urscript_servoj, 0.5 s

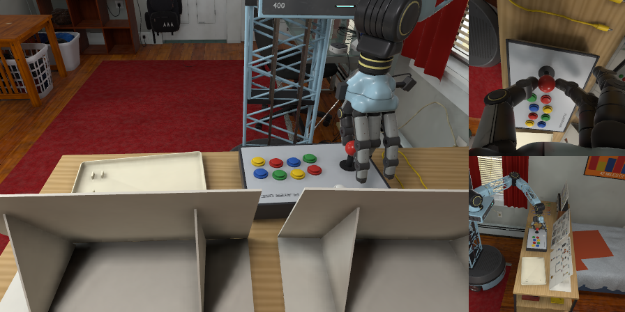R joints -58 83 -79 109 87 77 -62, 683 89 108, 0 0 -100, 97 22 0, 30, tips 0 -29 175, 30 94 176, 0 25 178, -30 95 177. Torso joints 584. Camera 1319 -152 537, -81 -3 -59, -4 100 0
servoj([-1.0192, 1.4446, -1.3764, 1.8965, 1.5117, 1.3494, -1.0847])
rq_move(204)
set_thumb([0.000, -0.029, 0.175])
set_index([0.030, 0.094, 0.176])
set_middle([0.000, 0.025, 0.178])
set_ring([-0.030, 0.095, 0.177])
set_torso([0.584])

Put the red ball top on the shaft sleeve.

servoj([-1.0233, 1.4352, -1.3682, 1.9006, 1.5082, 1.3306, -1.5192])
rq_move(189)
set_thumb([0.000, -0.034, 0.176])
set_index([0.030, 0.096, 0.175])
set_middle([0.000, 0.030, 0.178])
set_ring([-0.030, 0.097, 0.176])
